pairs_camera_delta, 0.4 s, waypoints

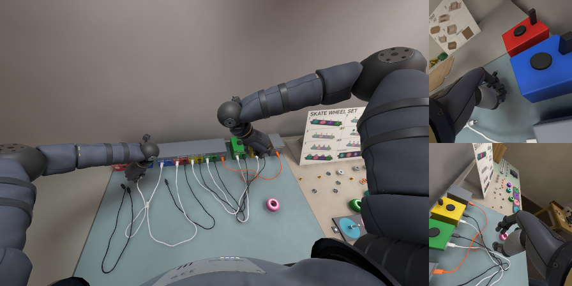R 151 33 559, 1 60 80, 99 8 -7, 25, tips 15 27 125, 24 67 125, 6 67 125, -10 41 66, -22 40 59. L -362 160 707, -2 59 81, 96 -22 18, 0, tips 14 -41 123, 22 -49 123, 7 -61 126, -10 -43 56, -22 -42 51. Base. Head -7 50. Camera 681, 0 -64 -77

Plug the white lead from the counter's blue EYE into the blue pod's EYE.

R: position x=+0 y=+0 z=+0 grip=+1 thumb thumb_x=+0 thumb_y=+0 thumb_z=+0 index index_x=+0 index_y=+1 index_z=+0 ring ring_x=+0 ring_y=+0 ring_z=+0 little little_x=+0 little_y=+0 little_z=+0 | L: position x=+1 y=+10 z=+18 rotation rx=-0.9 ry=-0.7 rz=-0.9 thumb thumb_x=-1 thumb_y=-13 thumb_z=-5 index index_x=+0 index_y=+2 index_z=-1 middle middle_x=-1 middle_y=+12 middle_z=-6 ring ring_x=+0 ring_y=+0 ring_z=+0 little little_x=+1 little_y=+1 little_z=+1 | base forward=+0 left=+0 turn_left=+0.0
